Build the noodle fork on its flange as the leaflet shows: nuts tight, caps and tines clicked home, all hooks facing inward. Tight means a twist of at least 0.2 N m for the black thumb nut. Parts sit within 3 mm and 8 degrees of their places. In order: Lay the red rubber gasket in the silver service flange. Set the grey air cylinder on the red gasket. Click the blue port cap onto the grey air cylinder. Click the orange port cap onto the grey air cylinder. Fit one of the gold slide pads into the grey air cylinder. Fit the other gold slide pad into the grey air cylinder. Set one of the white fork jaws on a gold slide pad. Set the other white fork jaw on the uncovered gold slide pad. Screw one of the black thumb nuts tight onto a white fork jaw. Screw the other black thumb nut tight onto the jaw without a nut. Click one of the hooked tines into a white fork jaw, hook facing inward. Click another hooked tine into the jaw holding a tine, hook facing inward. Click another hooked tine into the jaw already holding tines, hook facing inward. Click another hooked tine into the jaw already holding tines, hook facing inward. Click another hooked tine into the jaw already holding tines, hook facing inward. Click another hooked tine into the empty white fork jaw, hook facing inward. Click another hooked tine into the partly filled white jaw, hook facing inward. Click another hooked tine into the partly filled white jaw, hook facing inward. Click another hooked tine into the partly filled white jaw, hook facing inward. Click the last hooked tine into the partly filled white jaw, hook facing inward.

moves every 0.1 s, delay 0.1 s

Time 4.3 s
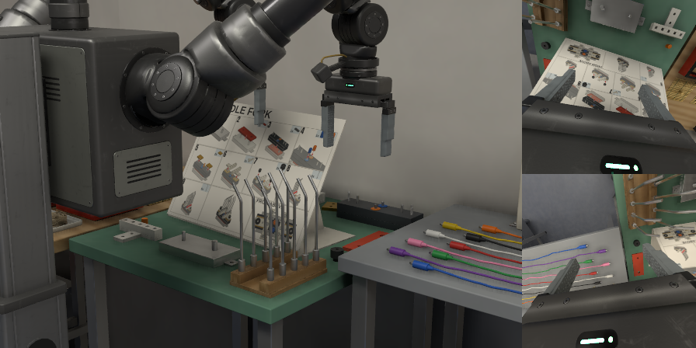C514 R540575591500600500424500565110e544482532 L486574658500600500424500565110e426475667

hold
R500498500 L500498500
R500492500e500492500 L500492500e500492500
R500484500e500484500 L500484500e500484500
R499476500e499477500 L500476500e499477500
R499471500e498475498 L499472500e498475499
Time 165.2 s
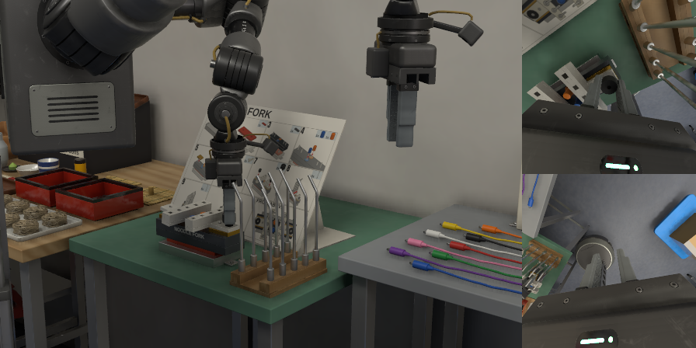C514 R544554506499600500516500401028e511473456 L483617620500600500488500401025e489513671

L499500500500560500500
L499500501500558500500
Re500500500 L500500500500491500500e500500500
hold
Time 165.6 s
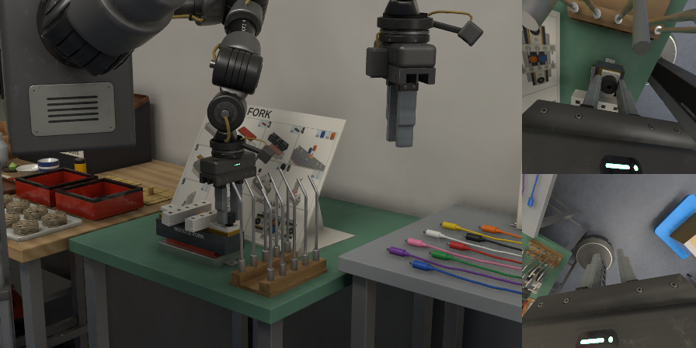C514 R544554506499600500516500401028e511473456 L482617620500600500438500421027e489513670

hold
hold
hold
L500500500500522500500
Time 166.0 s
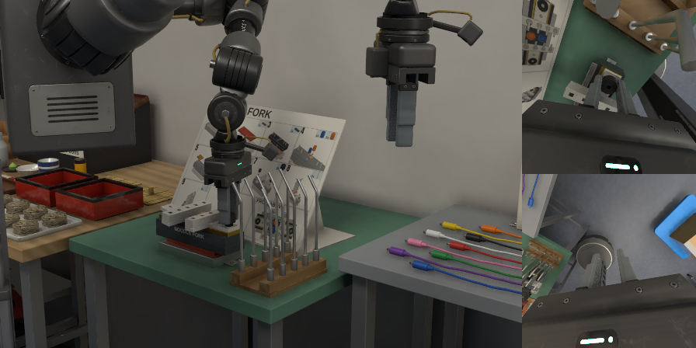C514 R544554506499600500516500401028e511473456 L482617620500600500457500410025e489513670

L500500500500546500500
L500500500500560500500
Re500500500 L500500500500479500500e500500500
hold
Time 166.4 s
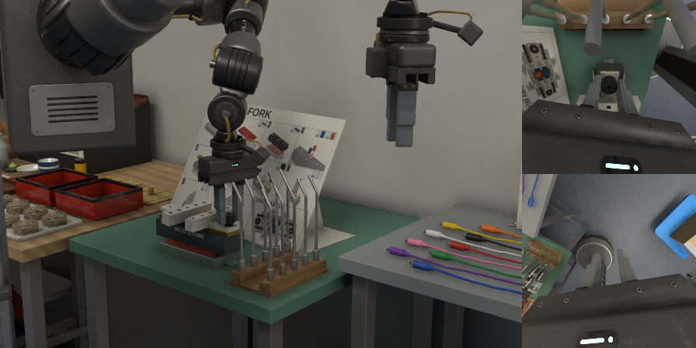C514 R544554506499600500516500401028e511473456 L483617620500600500423500436026e489513670

hold
hold
hold
L500500501500499500515
hold
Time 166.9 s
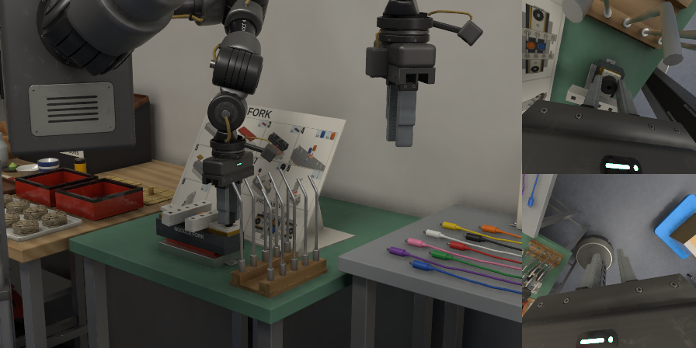C514 R544554506499600500516500401028e511473456 L483617620500600500448500415025e489513670

hold
hold
L500495500
L500485500
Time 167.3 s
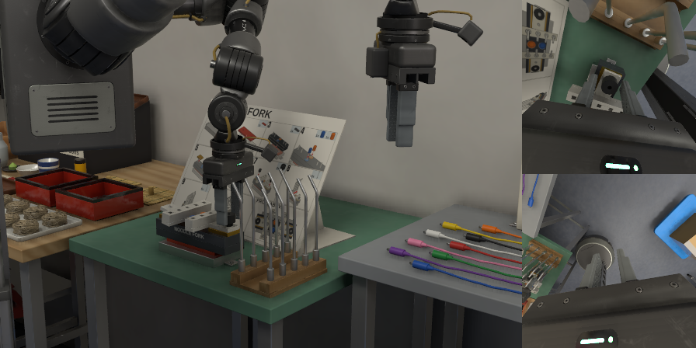C514 R544554506499600500516500401028e511473456 L483617620500600500448500414040e489512670

L499478503500499500500
L498478508500495500500
L495479517500489500500
L494477528500483500500
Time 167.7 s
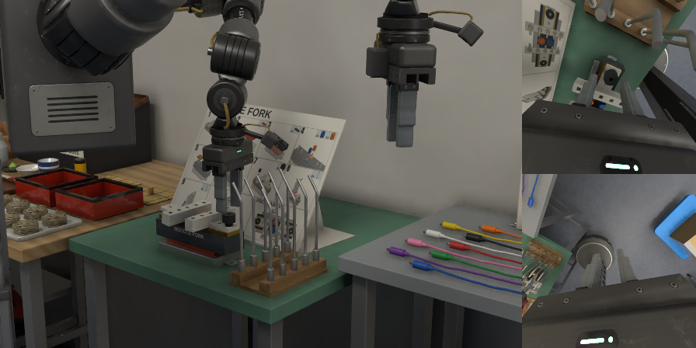C514 R544554506499600500516500401028e511473456 L482608622500600500452500412040e487504674

L492472539500477500500
L489466548500471500500e461466547
L487462554500468500500e450462551
L487460555500467500500
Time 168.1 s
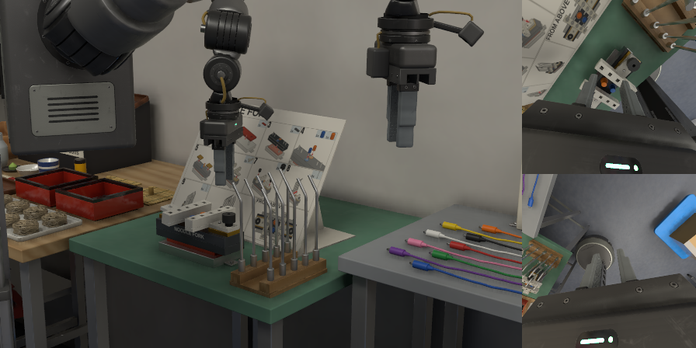C514 R544554506499600500516500401028e511473456 L479596639501600500485500401040e472492692

L487459556500466501500
L487460556500466501500
L489462557501466501500
L491464559501465501500e431485529
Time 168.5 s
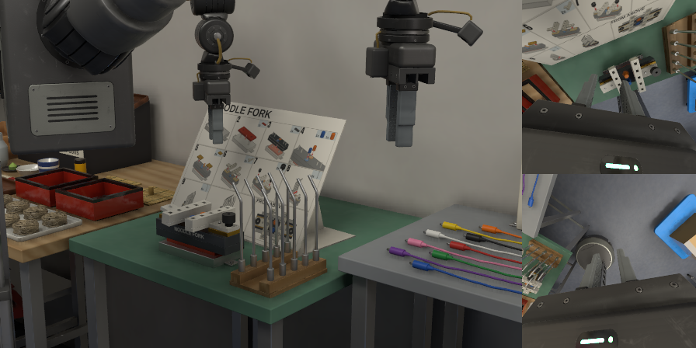C514 R544554506499600500516500401028e511473456 L473580661501600499532499405040e443482711

L494467562501464501500e436492523
L498472565500464500500e445501517
L502479566501464500500e458505513
L505485569501464501500e471507509
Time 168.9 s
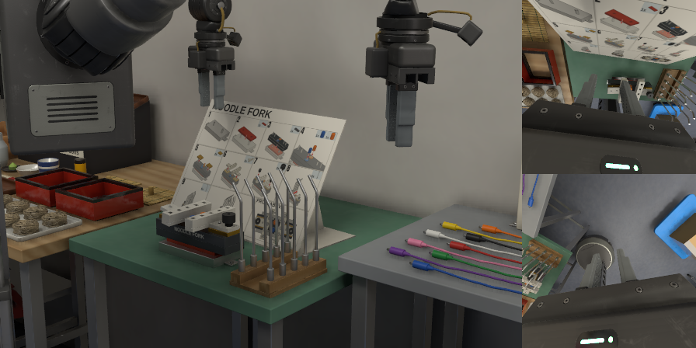C514 R544554506499600500516500401028e511473456 L471567686501600499574499432040e420481719

L509490570501465501500e484506505
L512495570501466501500
L514499569501465501500
L514504568501465501500
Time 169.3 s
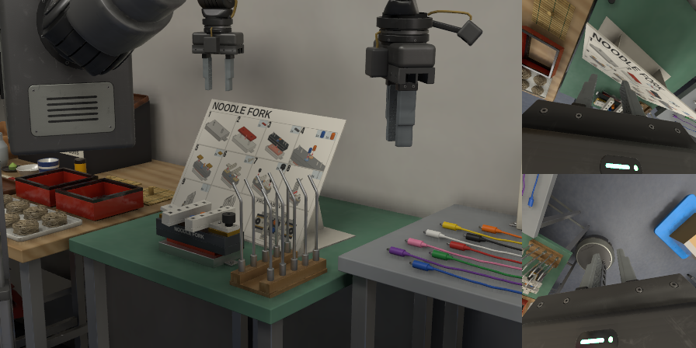C514 R544554506499600500516500401028e511473456 L475564714500600499597500475040e416484720

L514513565502463500500
L513524559502461500500
L511538550502458500500e527519500
L509550538502458501500e524527501
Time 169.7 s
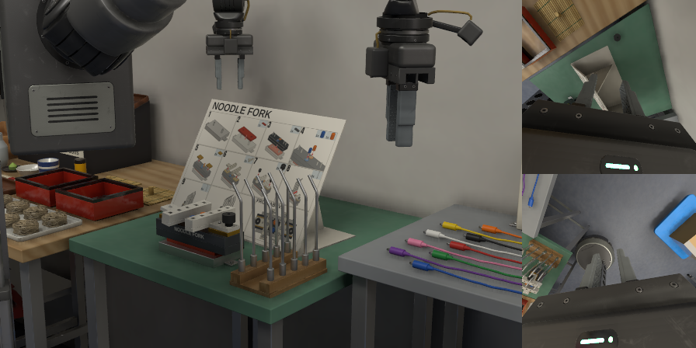C514 R544554506500600500516500401028e511473456 L480570739500600498596500528040e424490721

L506559524502461500500
L503566512501463500500
L501569505501465500500
L501570502501466500500e510549502
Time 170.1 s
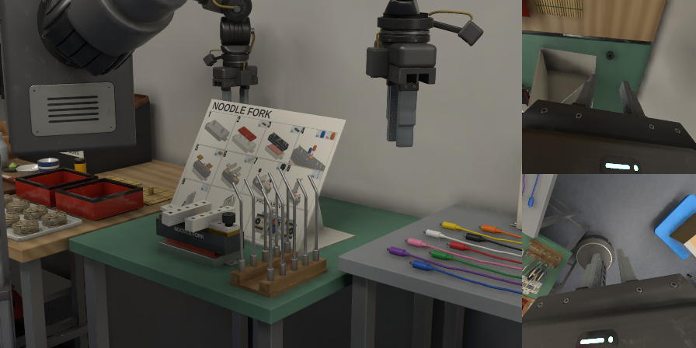C514 R544554506499600500516500401028e511473456 L481594747499600499567501574040e431505722

L501568500501468500500e509550499
L500561500501471499500e507544498
L500549500501477499500
L500536500501483499500
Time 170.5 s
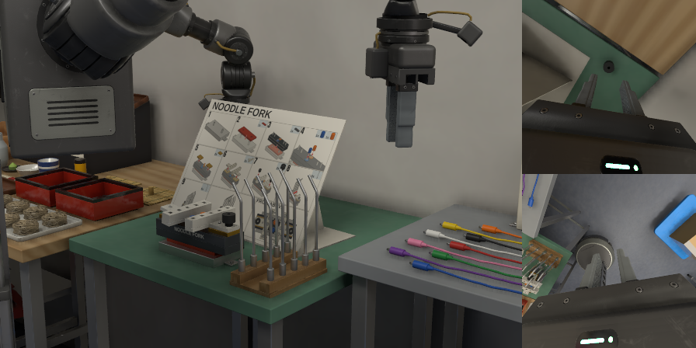C514 R544554506499600500516500401028e511473456 L482620747500600499530501595040e434522721

L500524499501490500500
L501509499
L500502499500499500500
hold
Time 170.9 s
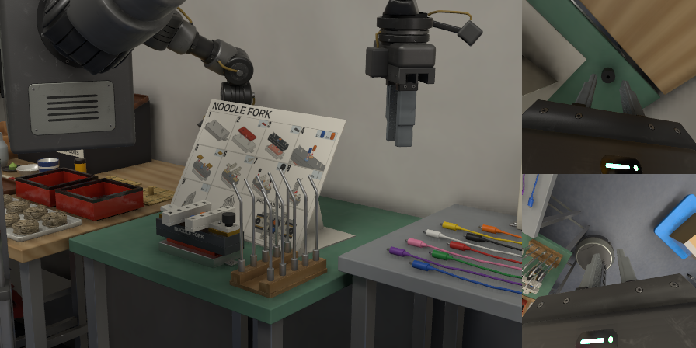C514 R544554506499600500516500401028e511473456 L482628747500600500518500598040e436527720

hold
L500510500
L500520500500501500500
L500522499
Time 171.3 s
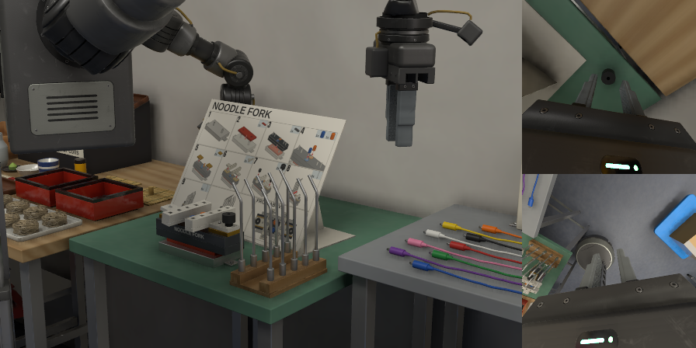C514 R544554506499600500516500401028e511473456 L481632747500600500518500598040e437529719

L500517500500501500476
L500509499
hold
hold
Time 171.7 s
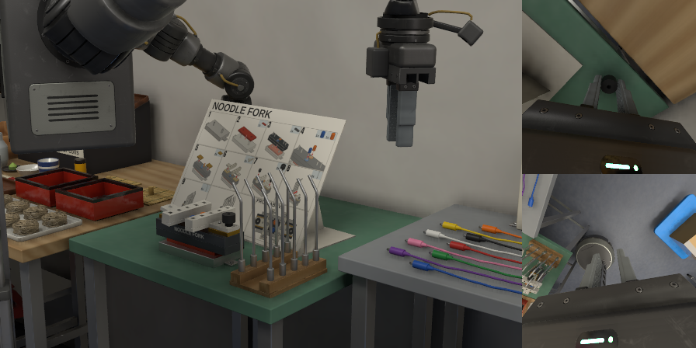C514 R544554506499600500516500401028e511473456 L482636747500600500518500598026e439532718

hold
hold
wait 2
L500490500
L500478500
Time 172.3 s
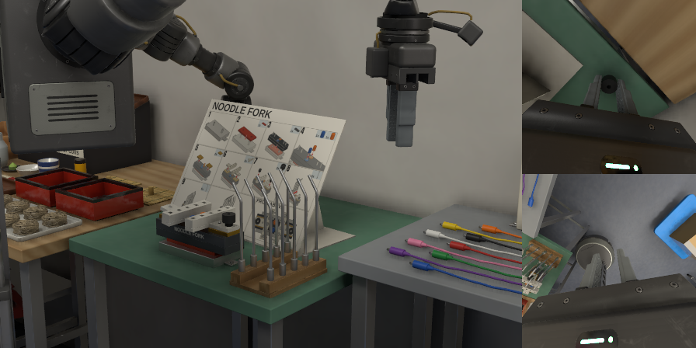C514 R544554506499600500516500401028e511473456 L481636747500600500518500598026e438532718

L500464501
L500455500
L500445500
L500440500e486464506
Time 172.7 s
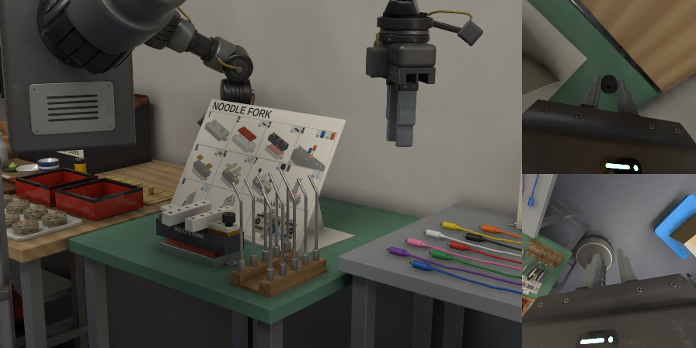C514 R544554506499600500516500401028e511473456 L482621747500600500518500598026e433521722

Re500501500 L500437499e488463504
L499436499e490464502
L500434500e494461499
L499439500e497461496
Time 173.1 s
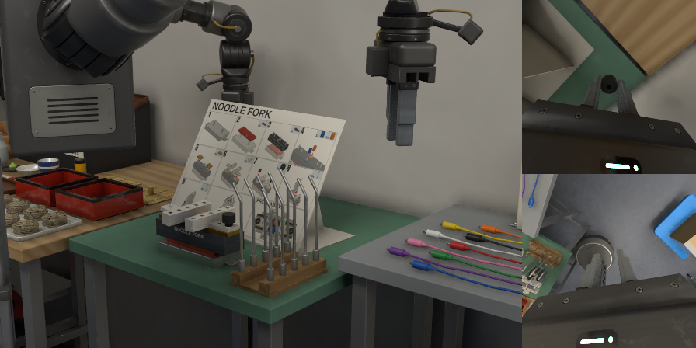C514 R544554506499600500516500401028e511473456 L482595747501600500519500598026e428506723

L500444500e499463494
L501452500e501468493
L500464500e502476494
L500475500e501483495
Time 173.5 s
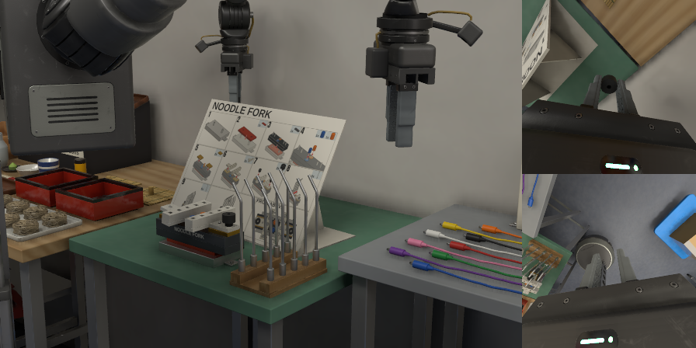C514 R544554506499600500516500401028e511473456 L482574747500600500518500598026e428493721

L500488500e501491497
L500495500500500500500
hold
L500500500
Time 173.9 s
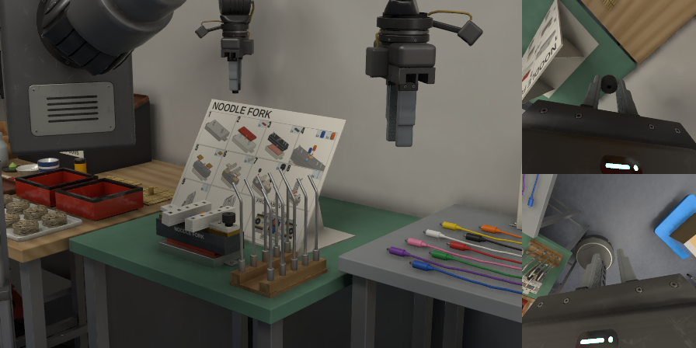C514 R544554506499600500516500401028e511473456 L481569747500600500518500598026e428491720

hold
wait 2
L500501500
hold
hold
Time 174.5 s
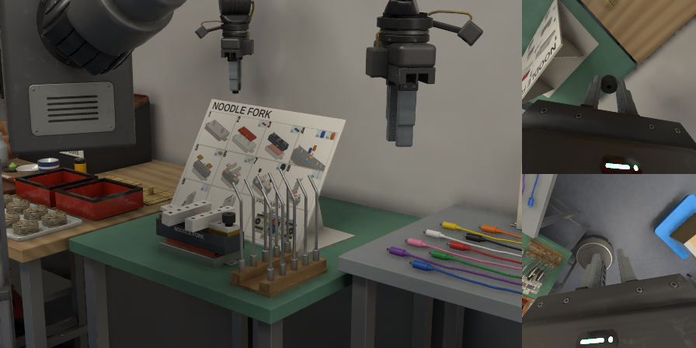C514 R544554506499600500516500401028e511473456 L482569747500600500518500598026e428491720

hold
B496500500
B484500501
B468500501
B454500502
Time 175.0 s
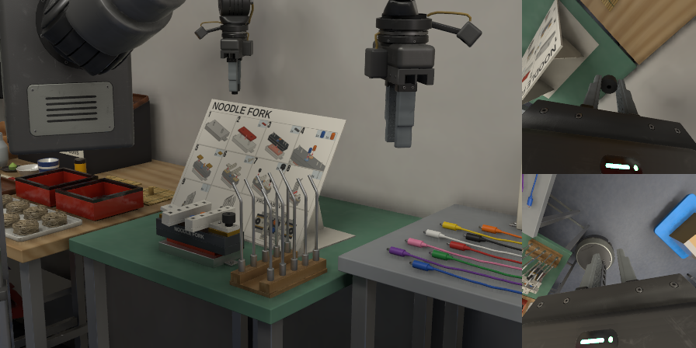C514 R542555505499600500517500401028e506473454 L479570746499600500518500598026e422491718

B447500502
B446500502
B451500502
B462500501
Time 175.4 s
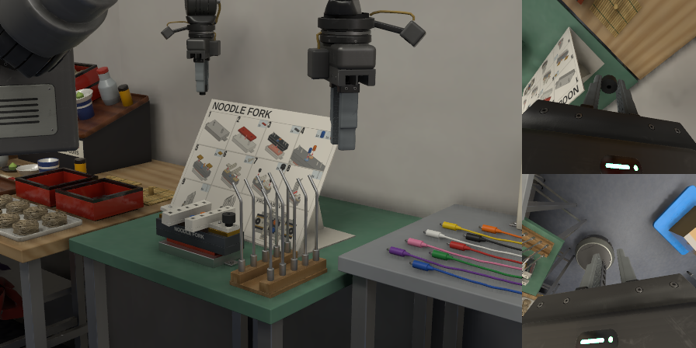C514 R519553498500600500517500401028e486473447 L455569739501600500518500598026e400491711

B478500501
hold
hold
hold
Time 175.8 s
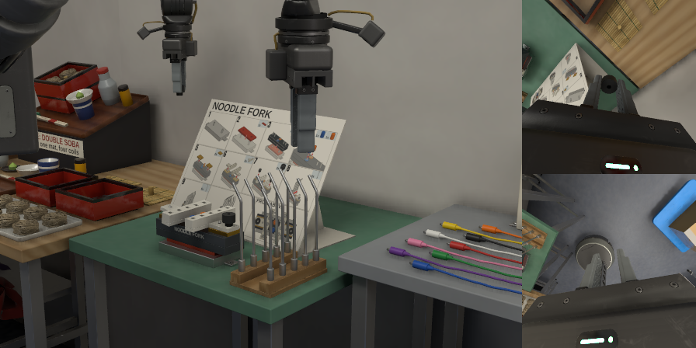C514 R512554496500600500517500402028e481473446 L448569736500600500517500598026e395491709

hold
hold
hold
hold
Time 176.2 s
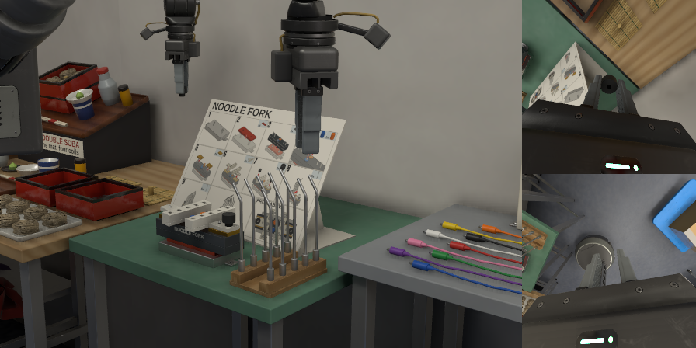C514 R513554496499600500517500402028e481473446 L448569736500600500518500598026e395491709

hold
L501505491
L500510479
L499516466
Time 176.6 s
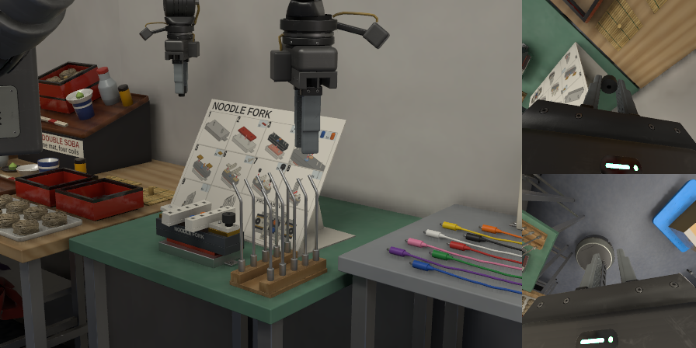C514 R513554496499600500517500402028e481473446 L449571734500600500518500598026e393492710

L500521456
L501526448
L502528443e500510502
L502529440e507509500
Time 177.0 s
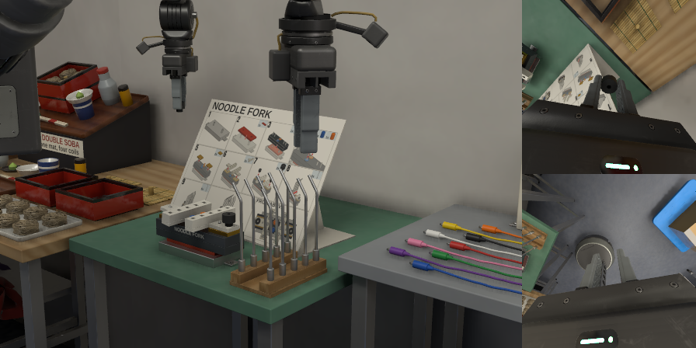C514 R513554496499600500517500401028e481473446 L449580716500600501517499598026e391497711

L501529439e514509498
L501530438e520511497
L501529439499501500500e525511495
L501530439e533514491
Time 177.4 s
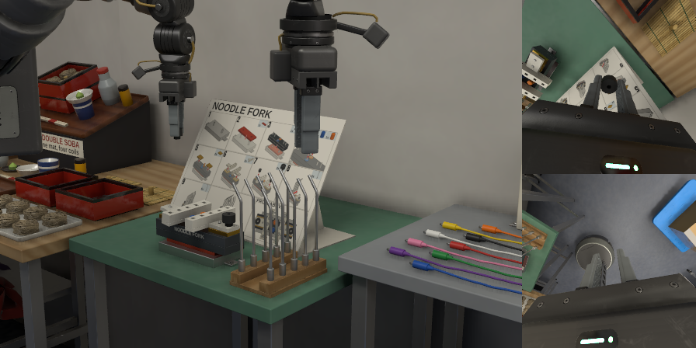C514 R513554496499600500517500401028e481473446 L450592692500600501518499598026e398500710

L501530440e537514488
L502530440e542515484
L501529441
L501525447
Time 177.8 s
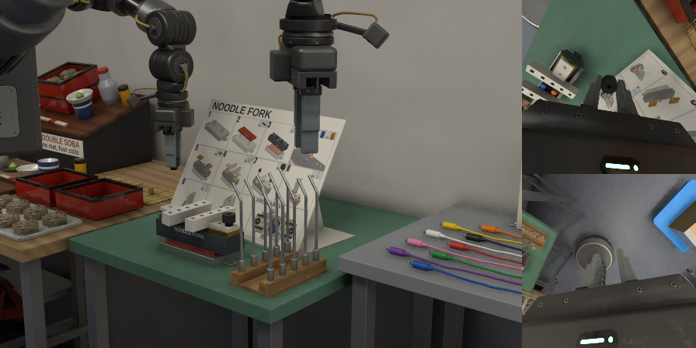C514 R513554496499600500517500401028e481473446 L450604667500600500518500598026e415507704

L500522454
L500516466
L500511476
L500506488
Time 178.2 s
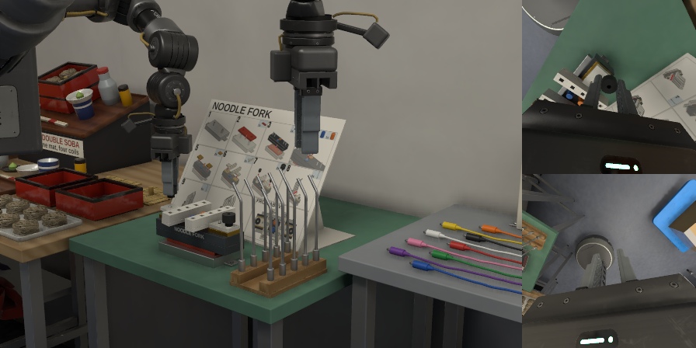C514 R513554496499600500517500402028e481473446 L450612650500600500518500598026e427513697

hold
L500500500
hold
hold
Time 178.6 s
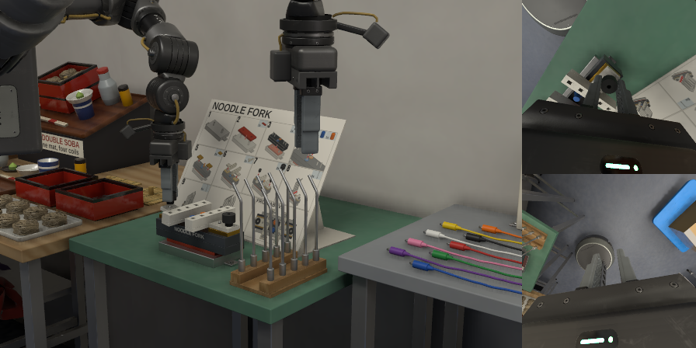C514 R513554496499600500517500402028e481473446 L451613648500600500518500598026e428514696

L500500500
L499502500
L499503500500501500500
L499504500
L500504500
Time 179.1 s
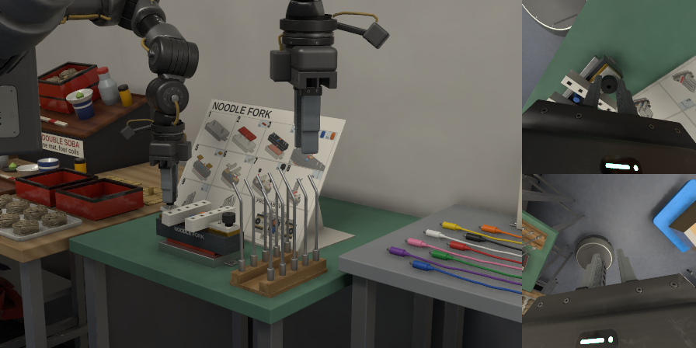C514 R513554496499600500517500401028e481473446 L450614648500600500519500598026e428515696

L500505500
L500504500
hold
L500500500
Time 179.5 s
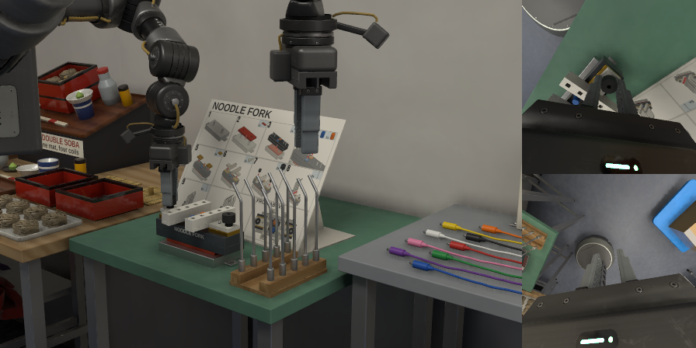C514 R513554496499600500517500401028e481473446 L450615648500600500519500598026e428516696

hold
hold
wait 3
L500500500500524500500
L500500500500549500500
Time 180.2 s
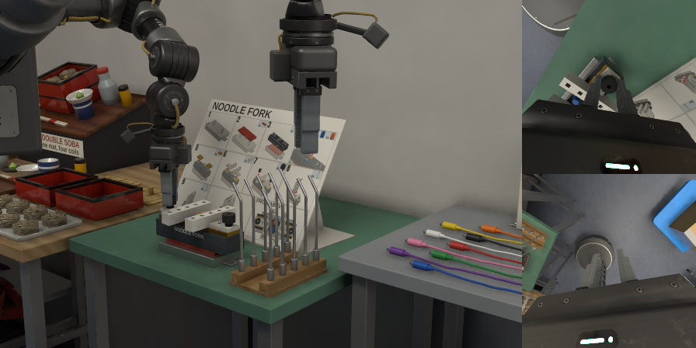C514 R513554496499600500517500401028e481473446 L450615648500600500521500598026e428516696

L500500500500562500500e503496498
L500500500500563500500
L500500500500564500500
L500500500500564500500e503496498
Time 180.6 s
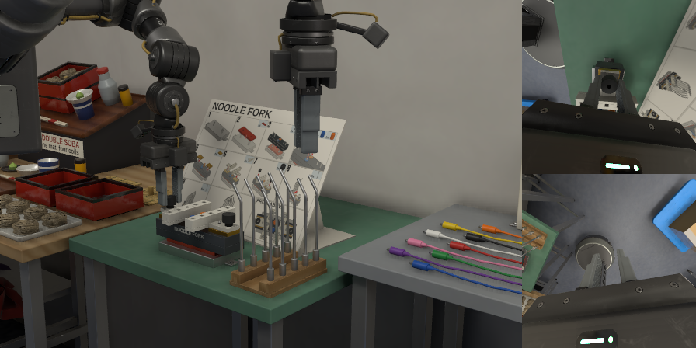C514 R513554496499600500517500402028e481473446 L450615648500600500588500548026e429515695

L500500500500564500500
L500500500500564500500
L500500500500563500500e502495498
L500500500500564500500
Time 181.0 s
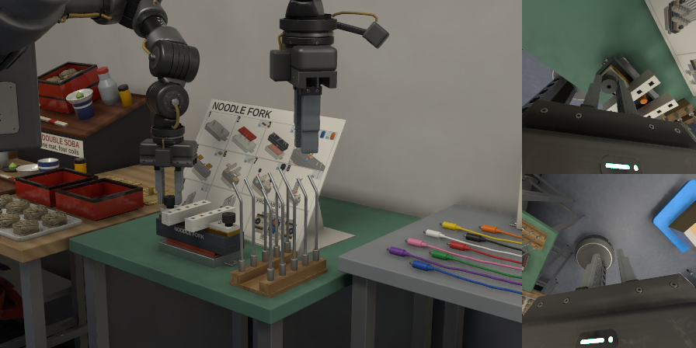C514 R513554496499600500517500401028e481473446 L450615648500600500592500461026e430513694

L500500500500563500500
L500500500500564500500e501494500
L500500500500563500500
L500500500500564500500e497504503
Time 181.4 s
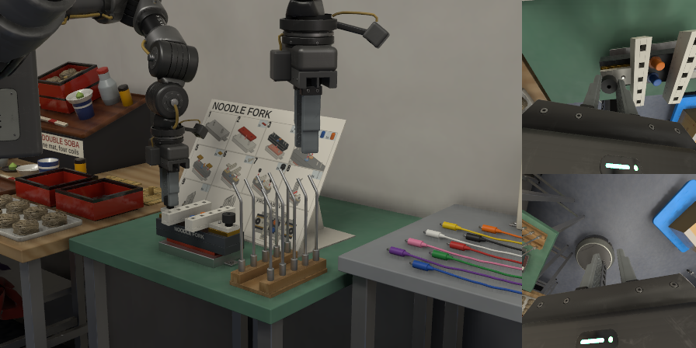C514 R513554496499600500517500401028e481472446 L450615648500600500528500404026e431511694

L500500500500564500500
L500500500500564500500
L500500500500564500500
L500500500500564500500e502496498
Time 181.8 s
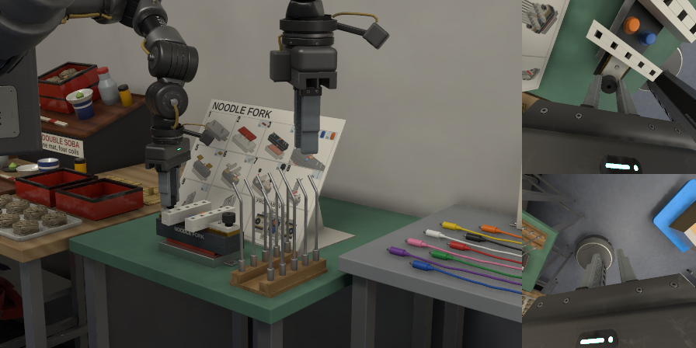C514 R513554496499600500517500402028e481473446 L450615648500600500443500418026e430513695

L500500500500564500500
L500500500500563500500
L500500500500563500500e498507502
L500500500500563500500
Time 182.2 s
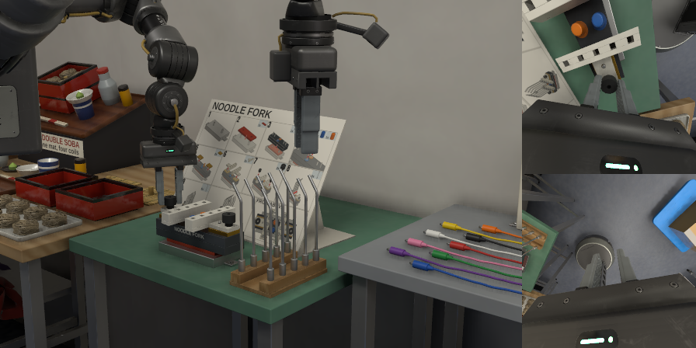C514 R513554496499600500517500402028e481473446 L450616648500600500400500494026e430512695

L500500500500563500500
L500500500500560500510
L500500500500540500508
hold
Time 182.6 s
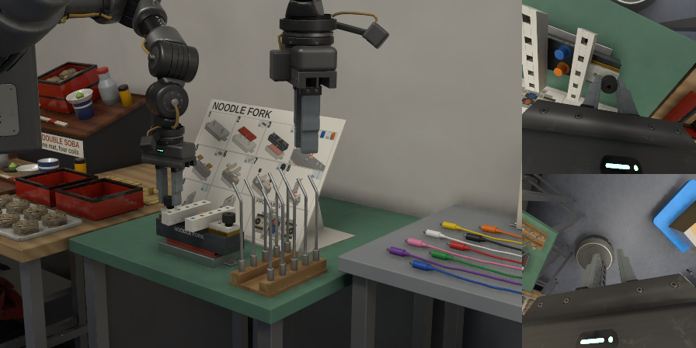C514 R513554496499600500517500401028e481473446 L450616648500600500429500570026e429513695

L500500500500503500500
L499500500500496500500
L499500500500475500500e502499498
L500500500500452500500
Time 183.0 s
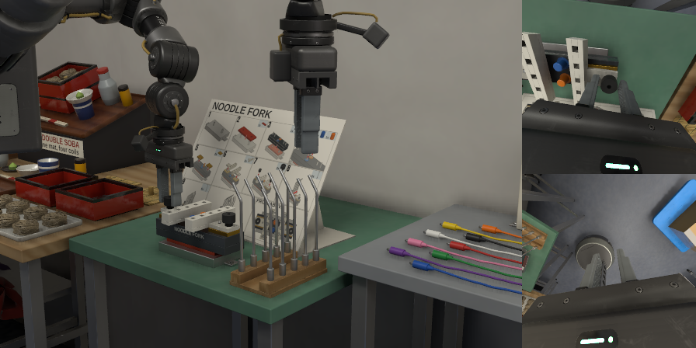C514 R513554496499600500517500401028e481473446 L450616648500600500430500571034e430513695

L500500500500440500500
L500500500500437500500
L500500500500437500500e500504500
L500500500500436500500
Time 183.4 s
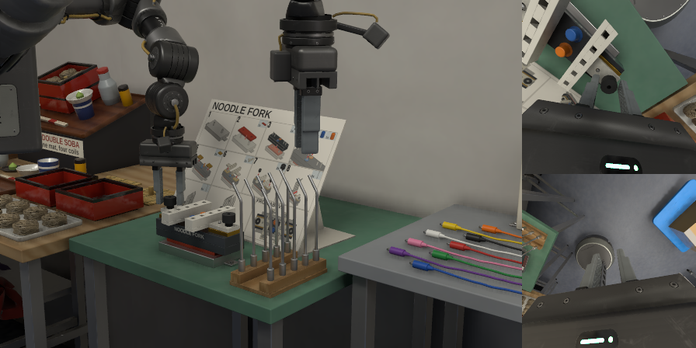C514 R513554496499600500517500401028e481473446 L450616648500600500400500497034e429514695

L500500500500437500500
L500500500500436500500e499503502
L500500501500436500500
L500500500500437500500
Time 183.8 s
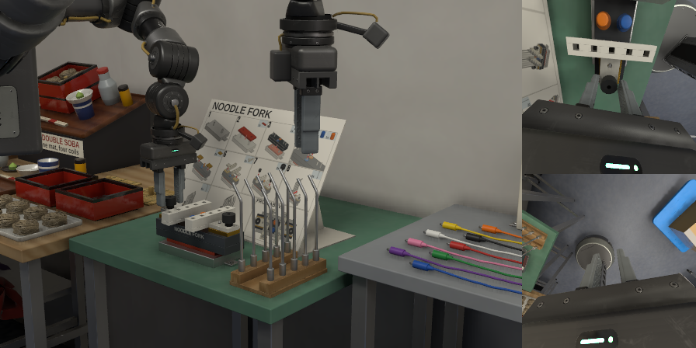C514 R513554496499600500517500402028e481473446 L450616648500600500440500420034e428515696

L499500500500436500500e499503501
L500500500500437500500
L500499500500437500500
L499500500500437500500
